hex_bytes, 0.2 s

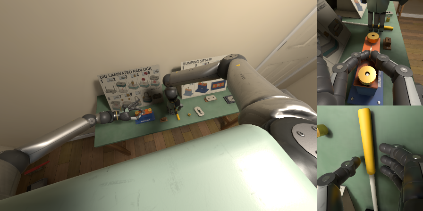R 133 726 399, 25 97 0, -95 25 -20, 35, tips 0 -26 145, 23 24 147, 0 26 146, -23 26 146. L -119 648 342, 89 31 33, 34 3 -94, 0, tips 0 9 144, 23 -89 140, 0 -7 147, -23 -89 140. Base. Head -16 58. Camera 1600, 0 85 52, 100 0 0

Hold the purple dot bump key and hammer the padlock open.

8077DE79D800800800BA98008008008008008008007E88008007F580C800800800800800800FF9800800800800800800800800800800800800800800800800800
